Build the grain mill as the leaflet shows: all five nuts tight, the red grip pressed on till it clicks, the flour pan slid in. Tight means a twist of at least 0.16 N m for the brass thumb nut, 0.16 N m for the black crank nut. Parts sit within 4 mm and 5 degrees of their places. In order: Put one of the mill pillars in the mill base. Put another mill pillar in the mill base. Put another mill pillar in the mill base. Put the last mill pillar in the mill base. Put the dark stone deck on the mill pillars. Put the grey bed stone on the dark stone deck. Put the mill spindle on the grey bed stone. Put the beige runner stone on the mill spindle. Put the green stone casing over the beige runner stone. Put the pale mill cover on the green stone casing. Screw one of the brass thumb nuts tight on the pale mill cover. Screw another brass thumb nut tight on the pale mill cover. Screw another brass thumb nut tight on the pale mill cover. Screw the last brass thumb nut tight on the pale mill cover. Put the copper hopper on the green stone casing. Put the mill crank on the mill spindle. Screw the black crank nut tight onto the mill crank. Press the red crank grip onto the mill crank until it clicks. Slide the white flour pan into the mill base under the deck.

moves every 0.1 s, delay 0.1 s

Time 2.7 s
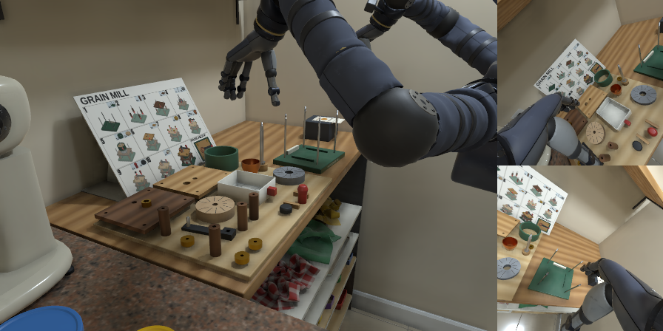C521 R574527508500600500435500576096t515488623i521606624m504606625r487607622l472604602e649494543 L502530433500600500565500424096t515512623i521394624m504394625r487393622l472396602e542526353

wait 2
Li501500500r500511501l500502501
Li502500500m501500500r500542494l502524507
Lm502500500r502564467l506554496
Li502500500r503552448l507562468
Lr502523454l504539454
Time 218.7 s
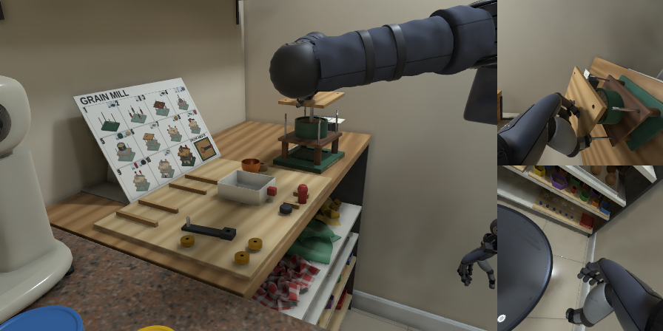C521 R694704498524593471440537571060t515509625i521584626m504585625r488585622l472587609e716577472 L540548516462584539440510421019t517476624i516429625m506455563r490457556l478458551e519514404

L500501500
hold
L500499500
L500497501
L501497502
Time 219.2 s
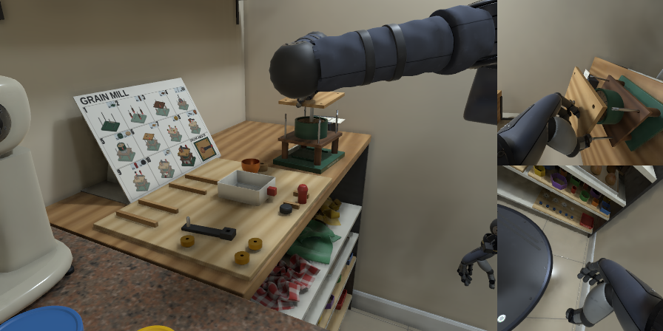C521 R694704498524593471440537571060t515509625i521584626m504585625r488585622l472587609e716577472 L540548516462584539440510421019t517476624i516429625m506455563r490457556l478458551e519514404

L502499503
L502499503
L502500502
L502500502
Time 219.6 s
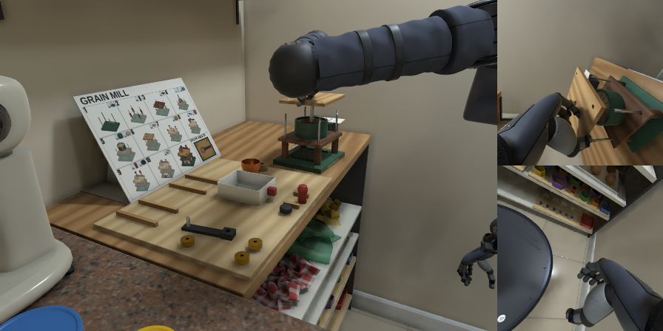C521 R694704498524593471440537571060t515509625i521584626m504585625r488585622l472587609e716577472 L540548517462584539440509421019t516476624i517428625m506455563r490457556l478458551e519514405

L502500502
L501500501
L500501500
L499502499
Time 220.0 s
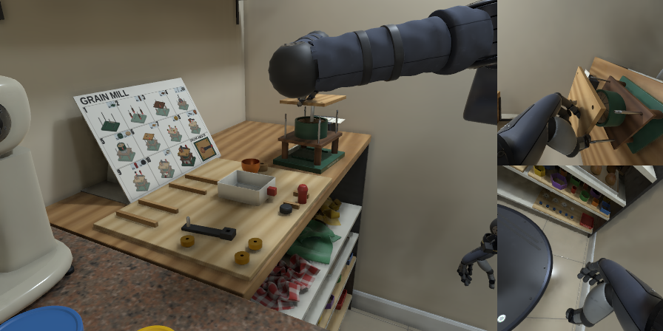C521 R694704498524593471440537571060t515509625i521584626m504585625r488585622l472587609e716577472 L541548518462584539440509421019t515476624i517429625m506455563r490457556l478458551e519514406

L499502497
L499501497
Lt504476493
hold
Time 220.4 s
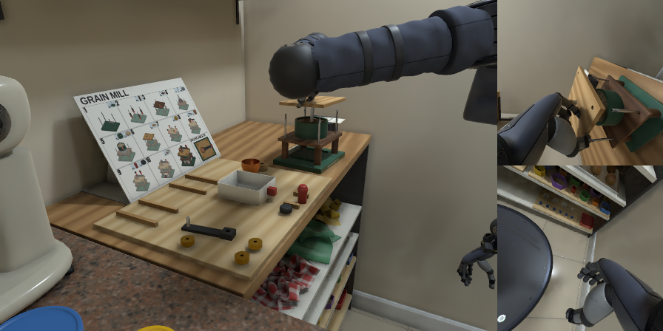C521 R694704498524593471440537571060t515509625i521584626m504585625r488585622l472587609e716577472 L540549517462584539440509421019t515476624i517428625m506455563r490457556l478458551e519514405

hold
L500505499502500500500
L500512499503499501500
L500514498
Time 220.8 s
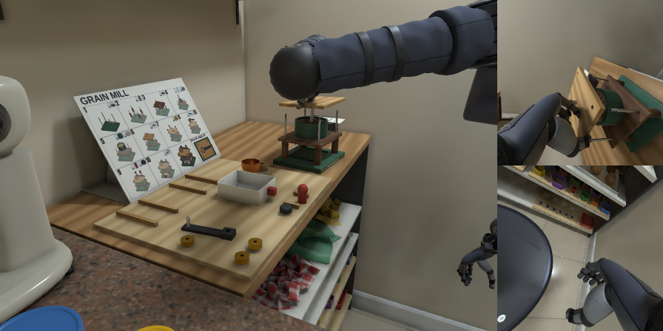C521 R694704498524593471440537571060t515509625i521584626m504585625r488585622l472587609e716577472 L540550517462583539440510421019t516476624i517428625m506455563r490457556l478458551e519515404

L500512498502500501500
L500510499
L500508500t505476492i501523493
L500507500
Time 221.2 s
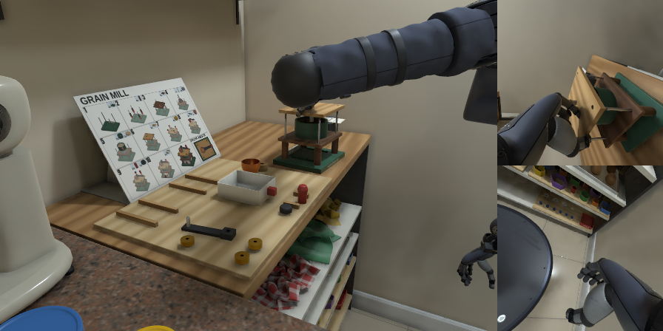C521 R694704498524593471440537571060t515509625i521584626m504585625r488585622l472587609e716577472 L540556516460582541440511421019t516476624i517428625m506455563r490457556l478458551e520518403

L500506500
hold
L500501499
hold
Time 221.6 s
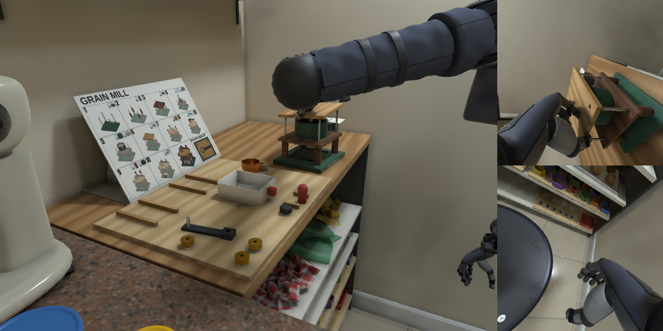C521 R694704498524593471440537571060t515509625i521584626m504585625r488585622l472587609e716577472 L540558517460582541440511421019t517476624i514428625m506455563r490457556l478458551e520519403

hold
L500504499
L500508499
L500509499500499500500t503477493
L500510499
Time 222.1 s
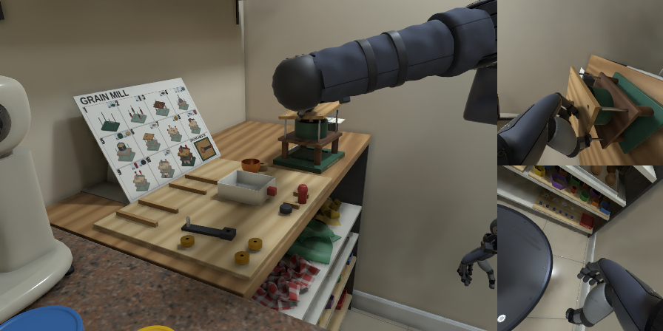C521 R694704498524593471440537571060t515509625i521584626m504585625r488585622l472587609e716577472 L540558517460582542440511421019t517476624i514428625m506455563r490457556l478458551e520519402

L500511499
hold
hold
L500510500498501500500
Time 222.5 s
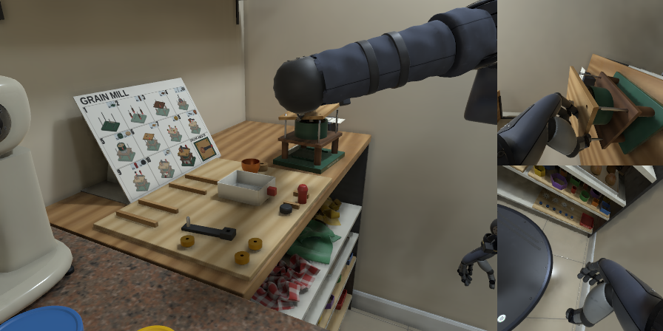C521 R694704498524593472440537571060t515509625i521584626m504585625r488585622l472587609e716577472 L540559517460581543440513421019t516475624i514428625m506455563r490457556l478458551e520520402

hold
L500509499t502477493
L500509499497499501500
hold
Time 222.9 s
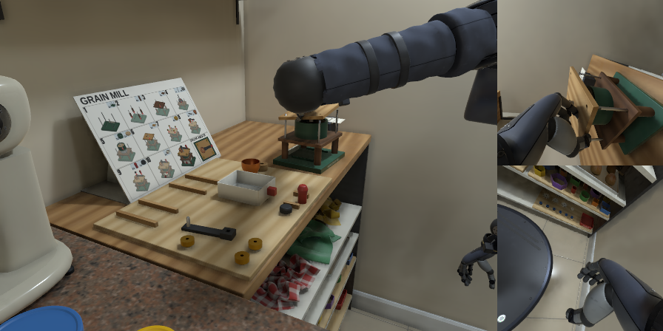C521 R694704498524593472440537571060t515509625i521584626m504585625r488585622l472587609e716577472 L540559517461581544440513421019t516475624i514428625m506455563r490457556l478458551e520520402

L500510500498499500500
L501510500
hold
L501509500497501501500
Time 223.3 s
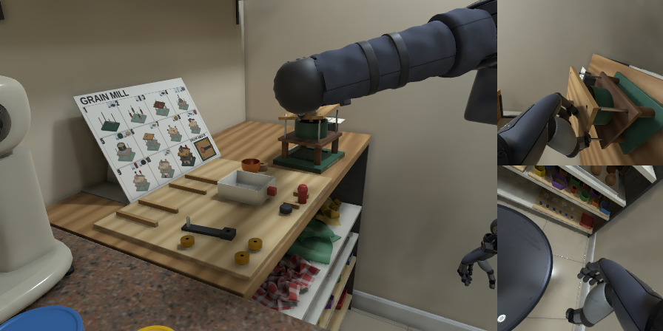C521 R694704498524593472440537571060t515509625i521584626m504585625r488585622l472587609e716577472 L540559517460581543441513420019t516475624i514428625m506455563r490457556l478458551e520520402

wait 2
L501509499498500500500
hold
L500509500
hold
Lt501477493
hold
